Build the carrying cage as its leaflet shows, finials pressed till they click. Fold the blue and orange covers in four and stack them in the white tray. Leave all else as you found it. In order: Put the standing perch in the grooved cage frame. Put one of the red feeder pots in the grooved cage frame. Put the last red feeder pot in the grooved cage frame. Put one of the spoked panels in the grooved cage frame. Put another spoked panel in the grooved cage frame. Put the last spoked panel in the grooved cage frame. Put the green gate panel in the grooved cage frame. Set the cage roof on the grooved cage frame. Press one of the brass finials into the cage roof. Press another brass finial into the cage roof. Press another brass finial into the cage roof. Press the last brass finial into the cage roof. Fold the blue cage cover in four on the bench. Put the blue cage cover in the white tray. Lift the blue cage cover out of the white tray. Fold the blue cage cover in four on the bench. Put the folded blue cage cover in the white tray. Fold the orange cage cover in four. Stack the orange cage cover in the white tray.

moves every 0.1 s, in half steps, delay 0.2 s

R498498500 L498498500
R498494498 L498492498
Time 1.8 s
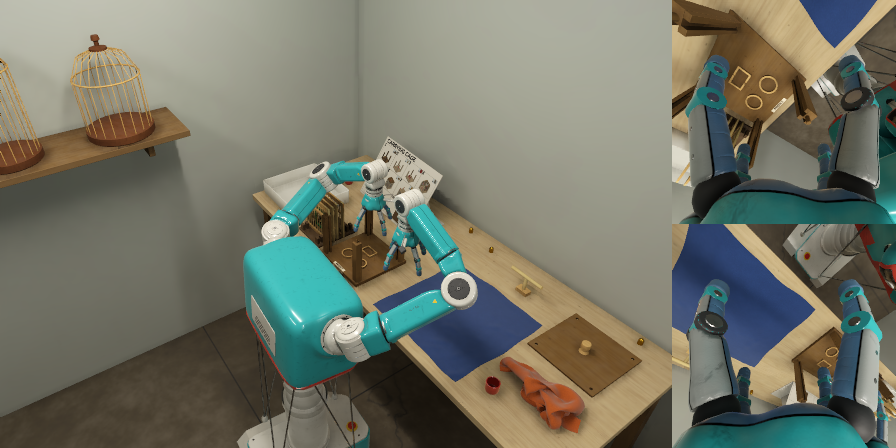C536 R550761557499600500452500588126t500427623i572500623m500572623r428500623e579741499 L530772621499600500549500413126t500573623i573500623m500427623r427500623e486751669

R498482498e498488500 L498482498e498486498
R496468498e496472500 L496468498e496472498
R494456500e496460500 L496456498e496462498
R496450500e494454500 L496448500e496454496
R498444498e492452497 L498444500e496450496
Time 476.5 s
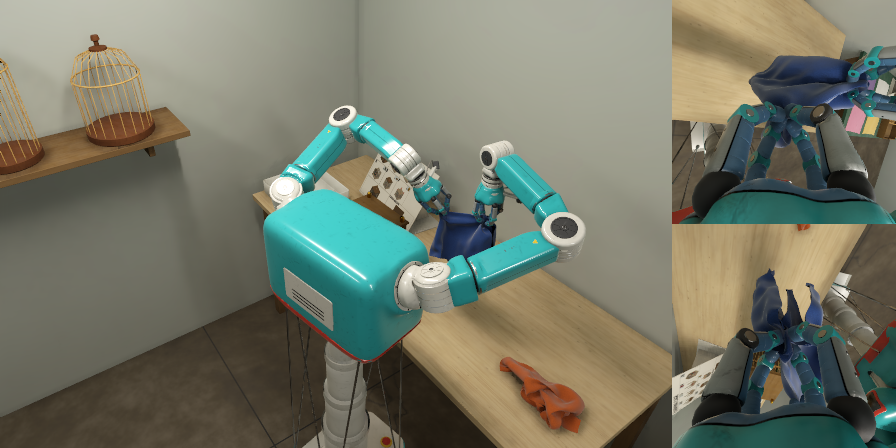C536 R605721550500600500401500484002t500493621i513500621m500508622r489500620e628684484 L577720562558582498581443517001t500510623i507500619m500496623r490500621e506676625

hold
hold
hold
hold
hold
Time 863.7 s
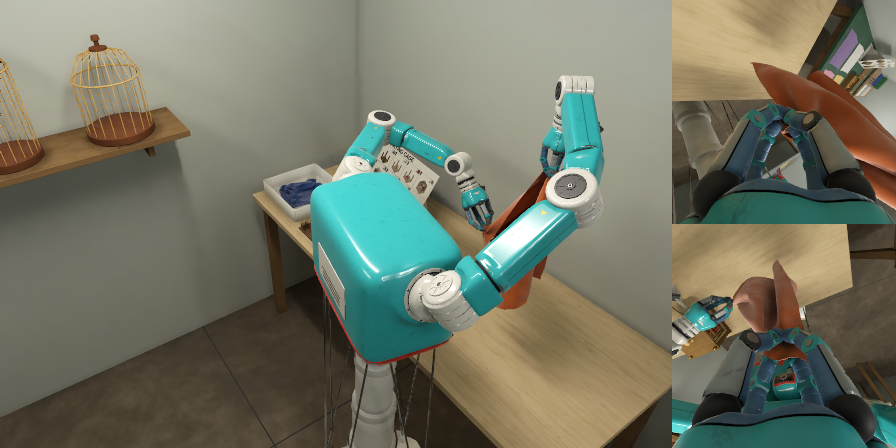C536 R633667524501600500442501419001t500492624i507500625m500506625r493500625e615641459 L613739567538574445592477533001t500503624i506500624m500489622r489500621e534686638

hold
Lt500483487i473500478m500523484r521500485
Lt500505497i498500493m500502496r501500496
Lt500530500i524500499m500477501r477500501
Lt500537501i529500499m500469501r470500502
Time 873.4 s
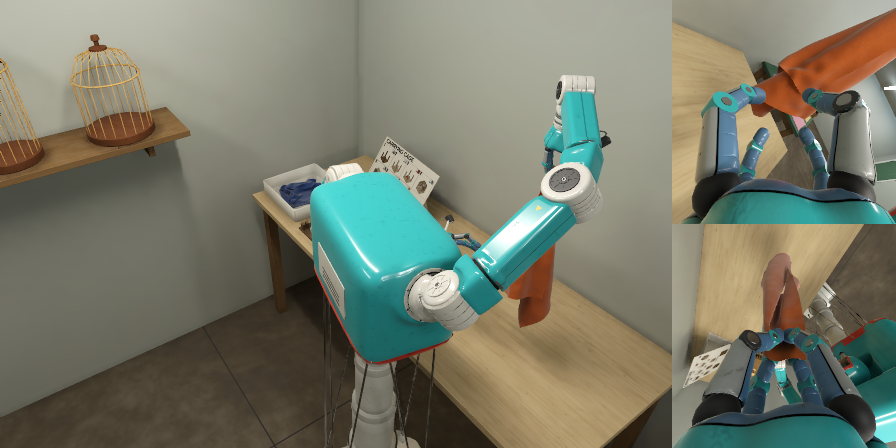C536 R634666524500600500402500479001t500492623i507500625m500506625r493500624e613637459 L603754553591512459517402509054t500534623i534500623m500466623r466500623e488757602

R498498500500538502500 L506494498529500486500
R498496500500538500500 L506494496529500488500e503510480
R498496500500536500500 L508494495529500488500
R498496500500536500500e492490497 L508496497529500488500e504512476
R498498498500538500500 L508494497531500486500e504512476
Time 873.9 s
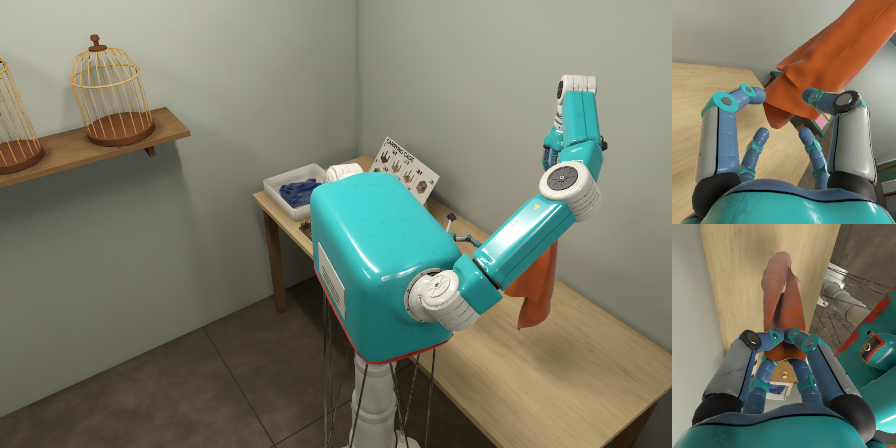C536 R634666524499600500401500514001t500492623i507500625m500506625r493500624e612637459 L605753552592511463504402482054t500534623i534500623m500466623r466500623e489760597

R498496498500538500500 L508494497529498486500e503512478
R498496500500536500500 L508494497529498488500e505512480
R498498500500536500500 L508496497529500490500e505510480
R498498500500534500500 L508494497527500490500e505508480
R498496498500530500500 L508494497523500489500e505508480
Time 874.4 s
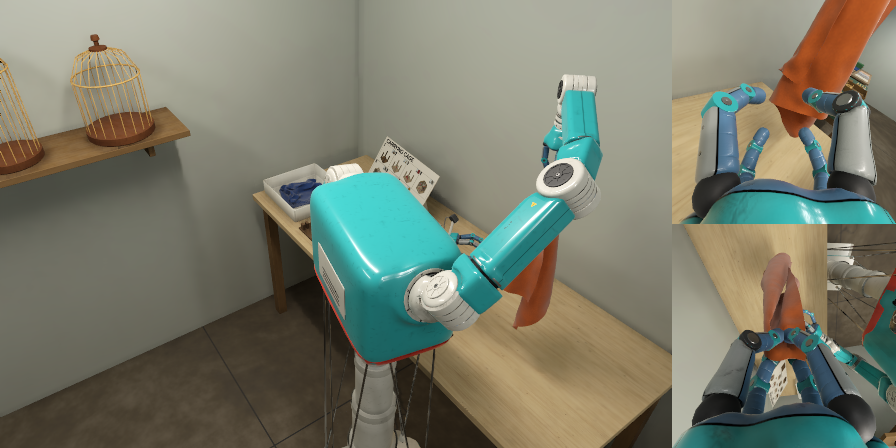C536 R634667524500600500412500547001t500492623i507500625m500506625r493500624e610635459 L608752552594510466493410456054t500534623i534500623m500466623r466500623e490763591

R498496498500526500500 L508496497521500489500e505508480
R498498500500524500500 L506496496519500491500e503508480
R498498500500522500500 L504496496516500493500
R498498500500520500500 L504496496516500493500e505504488
R498496500500518500500 L504496498514500495500
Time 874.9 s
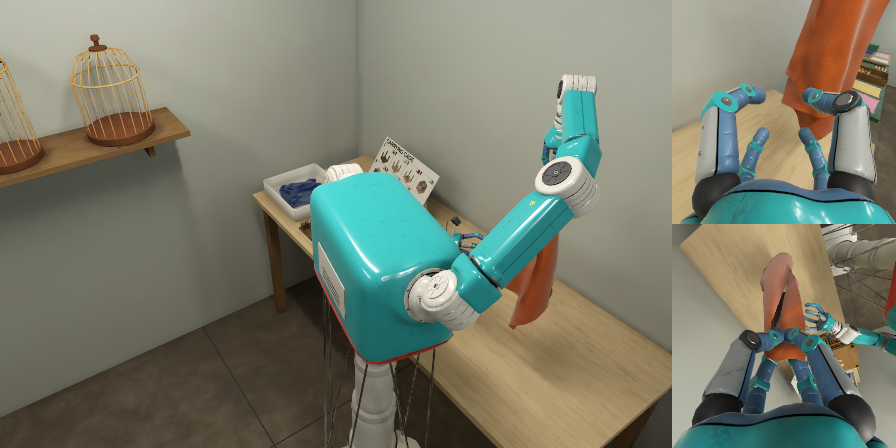C536 R634667524499600500426500567001t500492623i507500625m500506625r493500624e610634459 L610752551594508468486421440054t500534623i534500623m500466623r466500623e492765587

R498496500500514500500 L504496498510500495500e503504488
R498496500500510500500 L502496498508500497500
R498498500500508498500 L502498498506500496500
R498498500500506498500 L500496500504500498500e501504488
R498496500500504500500 L500498500e499504484
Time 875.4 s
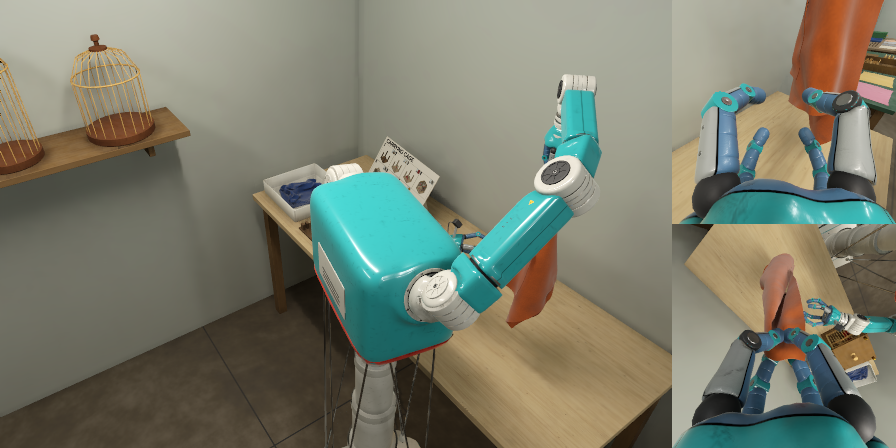C536 R634667524500600500434500576001t500492623i507500625m500506625r493500624e609634459 L612751550595507469483428432054t500534623i534500623m500466623r466500623e493766585

R498496498 L498496498502500500500e499502490
Le500500498
L498498500
L500498500
hold
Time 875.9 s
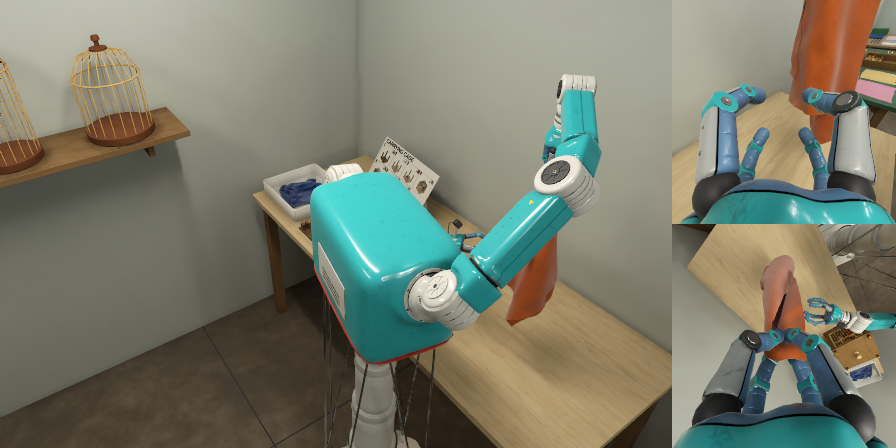C536 R634666524500600500436500577001t500492623i507500625m500506625r493500624e609633459 L612751550595507469483429431054t500534623i534500623m500466623r466500623e492766583

hold
hold
hold
hold
hold
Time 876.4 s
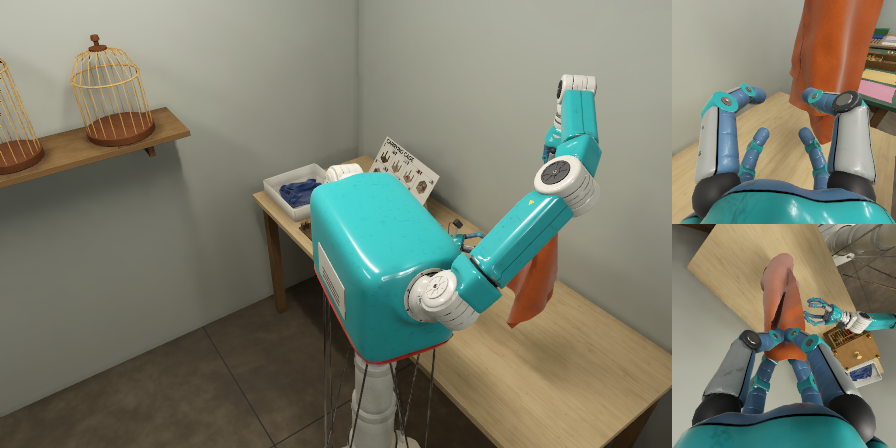C536 R634666524500600500436500577001t500492623i507500625m500506625r493500624e609634459 L612751550595508469483429431054t500534623i534500623m500466623r466500623e493766583

hold
hold
hold
hold
hold
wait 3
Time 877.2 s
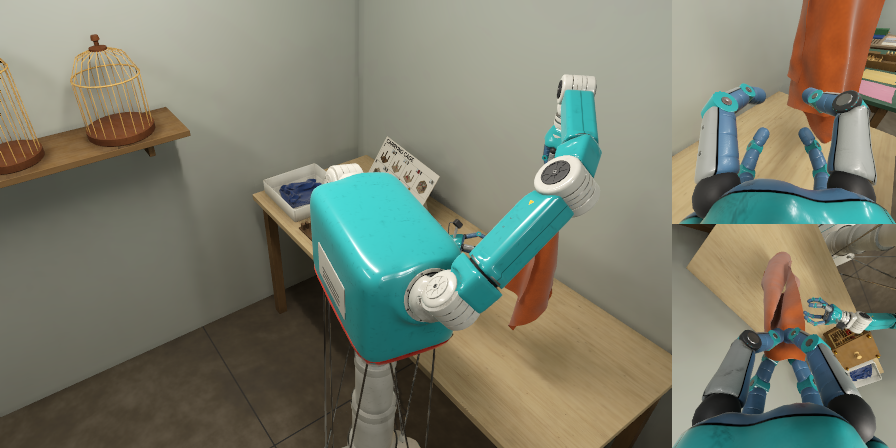C536 R634666524500600500436500577001t500492623i507500625m500506625r493500624e609634459 L612751550595507469483429431054t500534623i534500623m500466623r466500623e493766583

R498498500500502500500 L498498500
R498498500500504500500 Le497502492
R498498500500506500500
R498496500500510500500 L498498500e497502488
R498496500500514500500 Le495502488
R498496498500516500500
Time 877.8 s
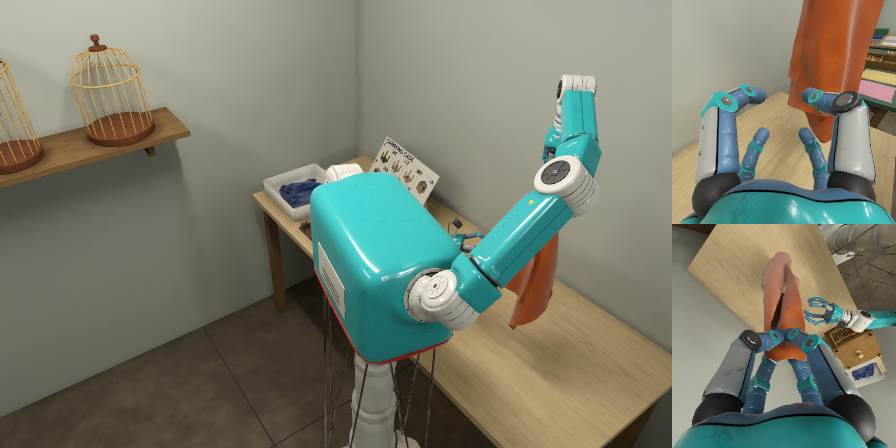C536 R634667524500600500438500579001t500492623i507500625m500506625r493500624e609633459 L612751550595507469483429431054t500534623i534500623m500466623r466500623e492767581

R498496498500518500500 L496500500e495502492
R500496500500522500500 L496500502e495502490
R498498500500526500500 Le495502490
R498496500500530500500 L496498500e497502492
R498496498500532500500 L496500500e495502492
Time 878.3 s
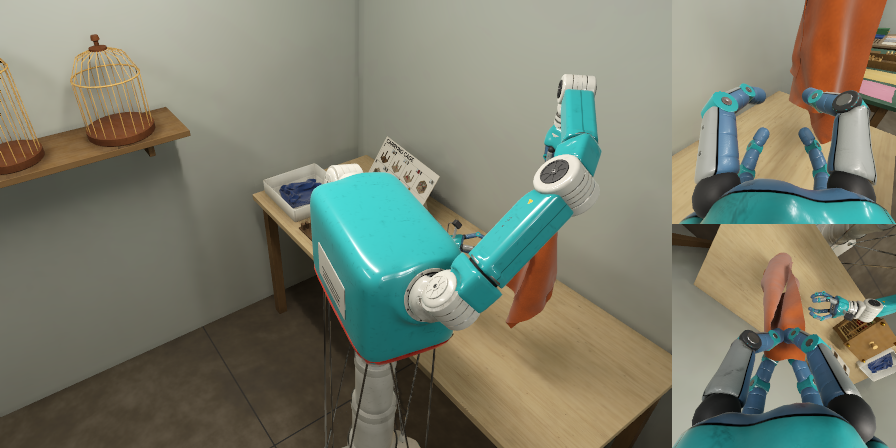C536 R634666524500600500453500588001t500492623i507500625m500506625r493500624e609633459 L611752551595508469483429431054t500534623i534500623m500466623r466500623e491767578

R498496500500534500500 L496500502e494500494
R498496500500538500500 L496500502500502498500e496500498
R498496500502540500500 Le496500502
R498496500502540500500 L496500502
R500496498500540500500
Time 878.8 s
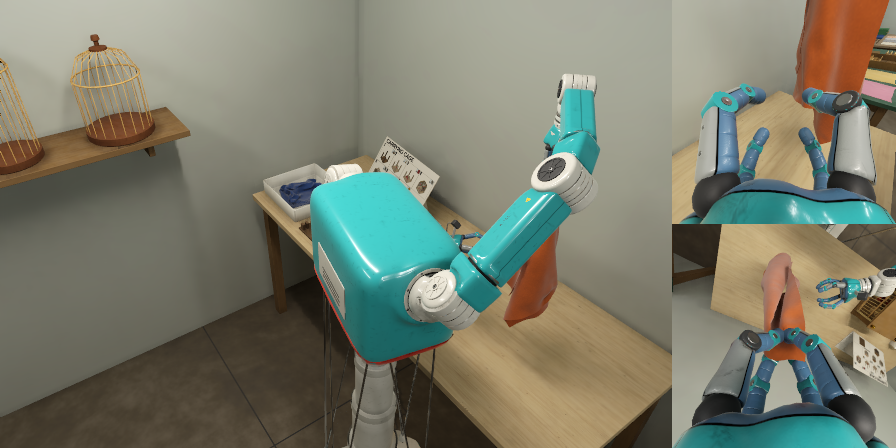C536 R634666524500600500483500599001t500492623i507500625m500506625r493500624e607632459 L611752551594507468482430431054t500534623i534500623m500466623r466500623e490767577

R498496498500538500500 L496500500
R498494500500538500500 L498500500
R498494500500540500500e490490503 L498500500
R498496500500540500500 L498500500
R498496500500540500500
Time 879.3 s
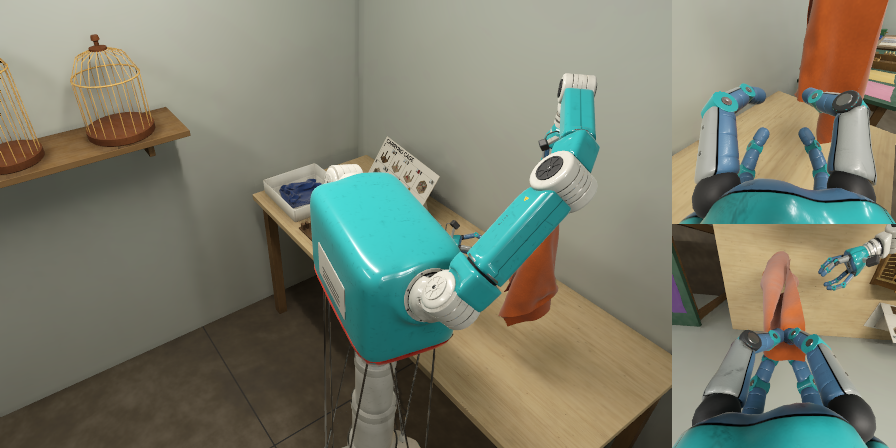C536 R634666524500600500520500598001t500492623i506500625m500506625r493500624e606630459 L610753551594507468482429431054t500534623i534500623m500466623r466500623e490767578

R498496500500540500500 L498500500500502500500
R498496500500540500500 L498500500
R498496500500538500500
R498496500500538500500 L498500498
R498496498500540500500r534500472e490492501 L498500498
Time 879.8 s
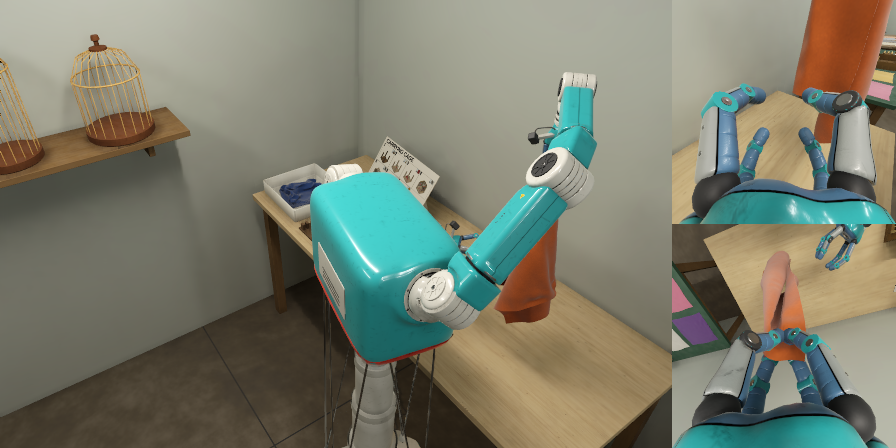C536 R634665524500600500554500584000t500492623i506500625m500506625r493500624e605629459 L610753551594507467481430432054t500534623i534500623m500466623r466500623e489767579

R498496498500540500500
R498496500500538500500 L498500500
R498496502500540500500 L498500498
R498496500500540500500 L500500498500502500500
R498496498500540500500 L500500498
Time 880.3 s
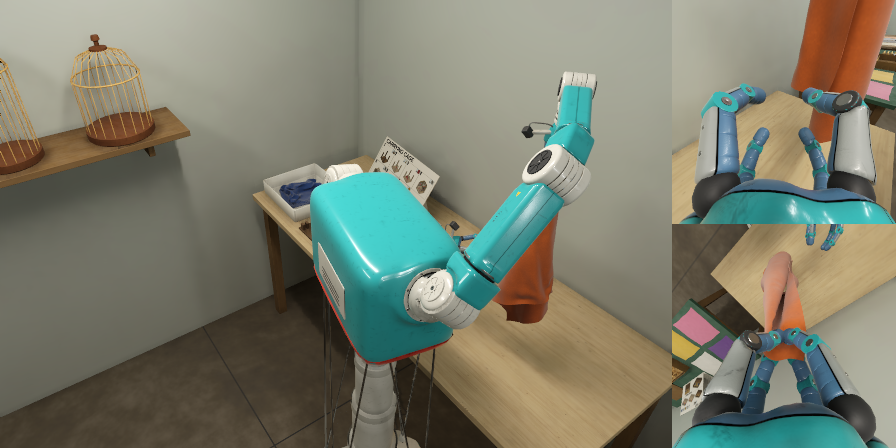C536 R634665524500600500580500559000t500493623i506500625m500506625r493500624e603628460 L610754551594507467481429432054t500534623i534500623m500466623r466500623e489767579

R498494498500538500500e490492501 L498500498
R498494500500538500500
R498496500500536500500 L498498498
R498496500500534500500 L500500498
R500496500500530500500m500465470
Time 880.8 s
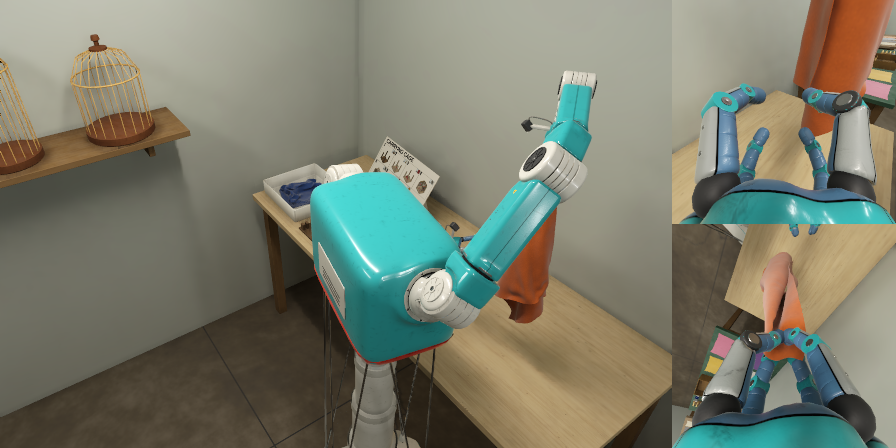C536 R634664524500600500596500527000t500493623i506500625m500506625r492500624e601626461 L610755551594507466480429432054t500534623i534500623m500466623r466500623e489766580

R500496500500528500500e504504496 L500498498
R498496498500524500500 L500498496
R498496498502520500500
R498496500502518500500 L498498498500502500500
R498496500500514500500 L498498500
